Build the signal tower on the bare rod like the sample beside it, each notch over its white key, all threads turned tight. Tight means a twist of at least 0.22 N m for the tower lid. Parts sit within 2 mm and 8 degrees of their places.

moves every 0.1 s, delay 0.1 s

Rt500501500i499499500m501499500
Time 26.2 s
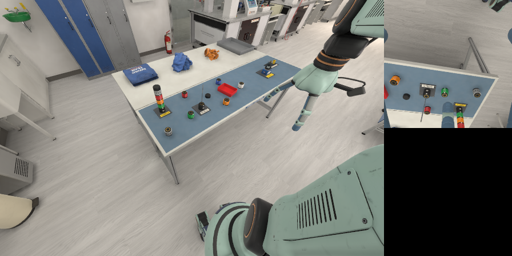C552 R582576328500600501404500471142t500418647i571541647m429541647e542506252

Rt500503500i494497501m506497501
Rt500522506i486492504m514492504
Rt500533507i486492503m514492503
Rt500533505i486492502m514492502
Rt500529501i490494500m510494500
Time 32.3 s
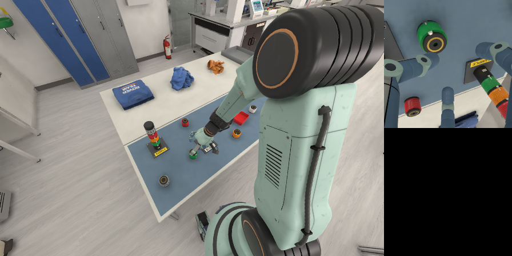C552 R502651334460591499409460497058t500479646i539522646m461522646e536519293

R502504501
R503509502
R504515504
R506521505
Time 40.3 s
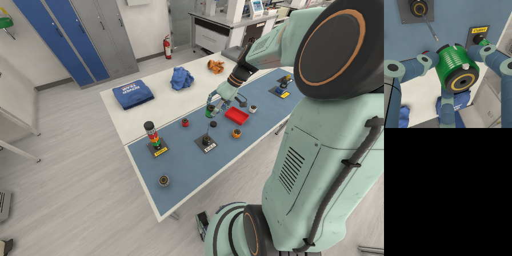C552 R524606358460591493410459486045t500479648i531517649m469517649e545514285

R500524502501499498500
R500523501501499498500
R500518500500500499500
R500514500
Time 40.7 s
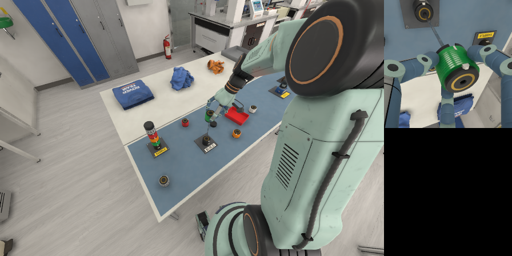C552 R524616359463592493409462485045t500479648i531517649m469517649e545516288

R500513500
R500515499
R500518500
R500524500
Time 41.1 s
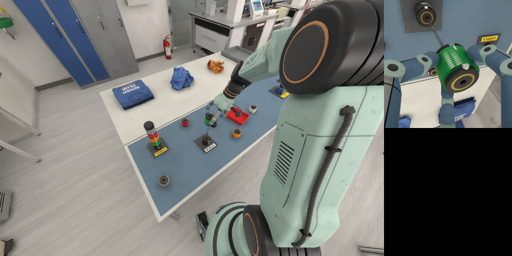C552 R524622359463592492409462485045t500479648i531517649m469517649e545518291

R500529500
R500530499
R500530499
R500530500
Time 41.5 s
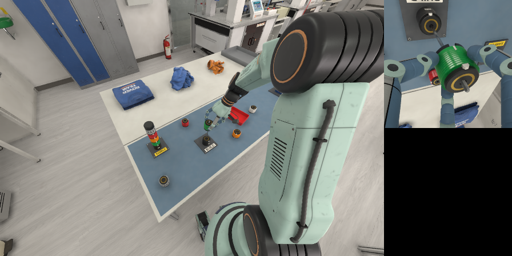C552 R524634359463592492409462485045t500479648i531517649m469517649e545521297

R500531500
R500531499
R500531499
R500530499
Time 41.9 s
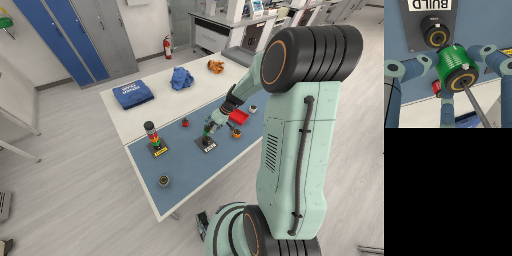C552 R524647359463592492409462486045t500479648i531517649m469517649e545527305

R500527499
R500522499
R500515499
R500509499
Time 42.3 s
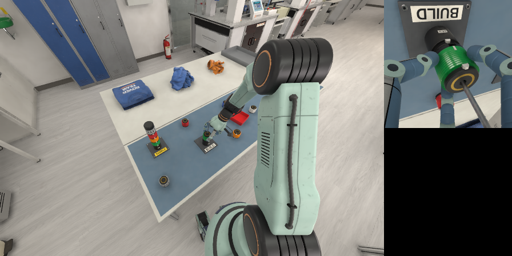C552 R524659359463592492409462486045t500479648i531517649m469517649e545533311

R500505499
hold
hold
Rt500500498i507504500m493504500
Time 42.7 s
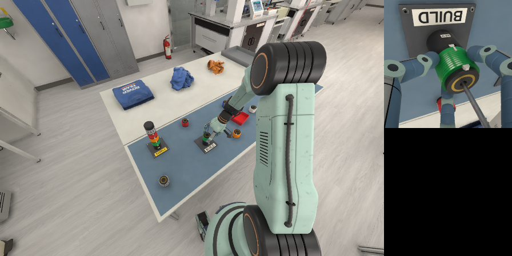C552 R524662359463592493409462485045t500479648i530517649m469517649e545534313

Rt500499497i508504500m492504500
Rt500498497i508505500m492505500
Rt500499498i507504500m494503500
Rt500500501i503502500m499501500
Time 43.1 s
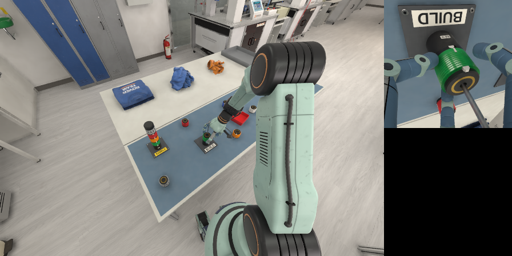C552 R524662358463593493409462486056t500478645i537521649m462521649e545534313

Rt500501502i501501499m500501499
hold
Rm500501499
Ri500500499m500500499
hold
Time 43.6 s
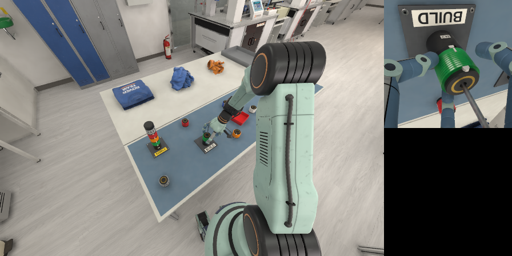C552 R524662358463593493409462486058t500479646i539522647m461522647e545534313

hold
R501496501
R504490501
R507484501
R509479502
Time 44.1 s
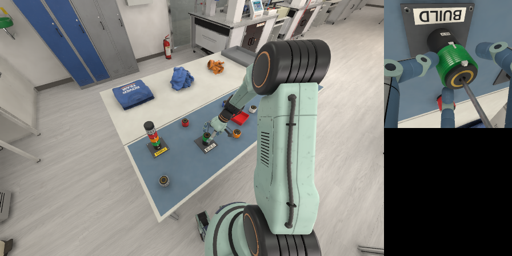C552 R525659359463592493409462486058t500479646i539522647m461522647e546533312

R514472503
R520467504
R531466507500501501500
R543470510500502501500
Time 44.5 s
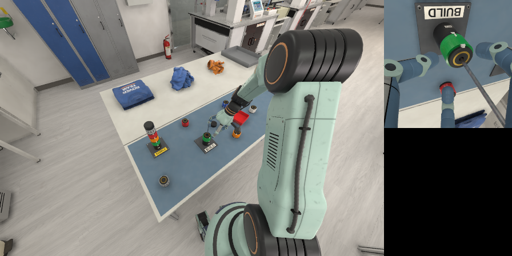C552 R532646360463592493409462486058t500479646i539522647m461522647e548528306

R552484511500504501500
R558498513500505501500
R559505517500506501500
R556509519500506501500
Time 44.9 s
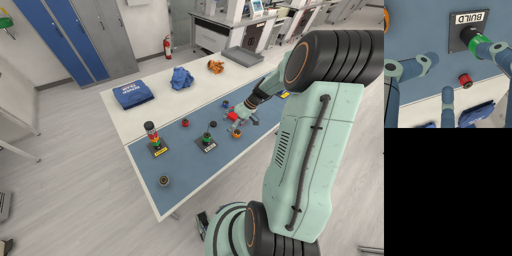C552 R556641366460592496409460491058t500479646i539522647m461522647e558528305

R546517517501504501500
R535525513501503500500
R519524508
R507518503
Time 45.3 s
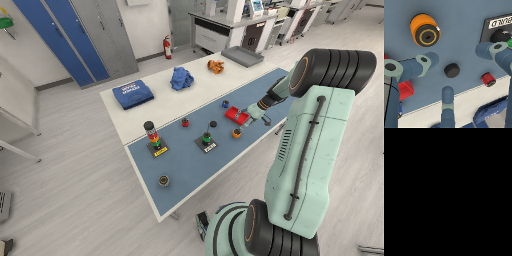C552 R574648373459591498409459497058t500479646i539522647m461522647e570537312

R502510501
R500503500500500500500
hold
hold
R502504500
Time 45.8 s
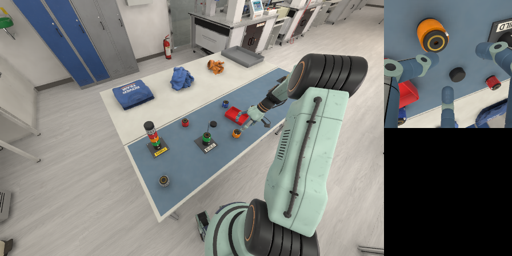C552 R575652373459591498409459497058t500479646i539522647m461522647e572541315

R504511501
R507520502500501500500
R509528503500501499500
R507534502
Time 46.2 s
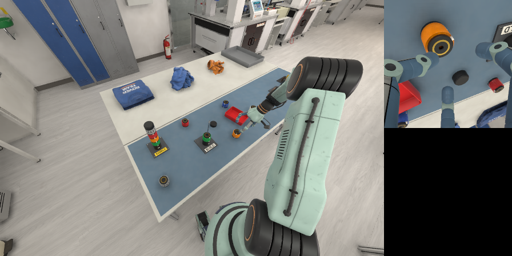C552 R577657374459591498409459497058t500479646i539522647m461522647e573544317

R502535500
R497528500
R494518500
R494511500
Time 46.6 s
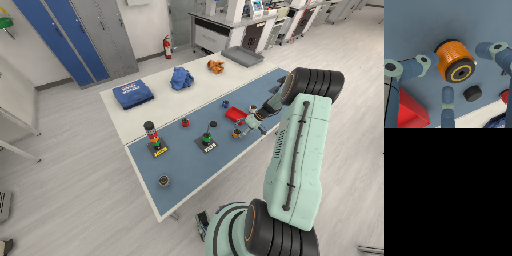C552 R578671374460591498409460497058t500479646i539522647m461522647e576552321

R497506499
R499502499
hold
hold
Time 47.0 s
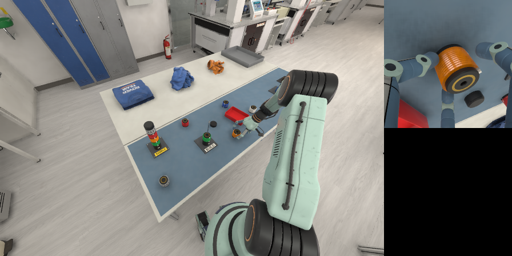C552 R576674374460592499408460497058t500479646i539522647m461522647e575554323

Ri494497501m506497501
hold
Ri494497501m506497501
Ri494496500m507496500
Ri493496500m507496500
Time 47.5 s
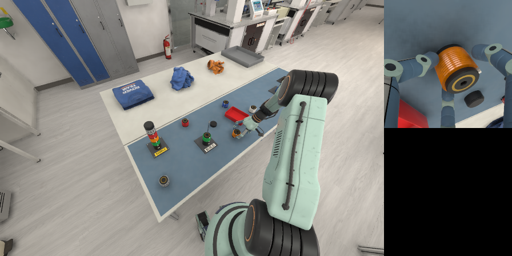C552 R576674374460592499408460497050t500479647i534520648m466519648e575554322

Ri493496499m507496499
Ri493496499m508496499
R500501500t500501500i493496499
hold
